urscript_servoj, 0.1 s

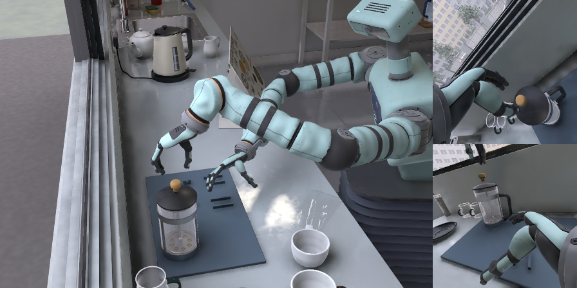R joints 96 15 -79 73 47 -25 116, 553 262 87, -18 80 -56, 96 27 7, 81, tips 13 -24 96, 18 102 96, 3 103 97. L joints 103 75 -63 65 102 -96 64, 676 430 268, 0 0 -100, -93 -37 0, 46, tips 13 -10 104, 20 -68 105, 5 -68 105. Torso joints 151. Base. Camera 460 1330 889, 11 -85 -52, -99 -11 -2
servoj([1.6674, 0.2581, -1.3734, 1.2676, 0.8171, -0.4450, 2.0333]) # right
rq_move(0) # right
set_thumb([0.013, -0.024, 0.096]) # right
set_index([0.018, 0.102, 0.096]) # right
set_middle([0.003, 0.103, 0.097]) # right
servoj([1.7997, 1.3013, -1.0947, 1.1266, 1.7826, -1.6690, 1.1199]) # left
rq_move(111) # left
set_thumb([0.013, -0.010, 0.104]) # left
set_index([0.020, -0.068, 0.105]) # left
set_middle([0.005, -0.068, 0.105]) # left
set_torso([0.151])
set_base([0.000, 0.000, 0.0000])

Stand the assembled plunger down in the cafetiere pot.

servoj([1.7666, 0.3605, -1.4469, 1.3559, 0.9991, -0.4736, 2.0020]) # right
set_thumb([0.013, -0.014, 0.101]) # right
set_index([0.018, 0.090, 0.103]) # right
set_middle([0.003, 0.090, 0.104]) # right
servoj([1.7983, 1.3186, -1.0932, 1.1532, 1.7908, -1.6770, 1.1332]) # left
set_base([0.000, 0.000, -0.0003])
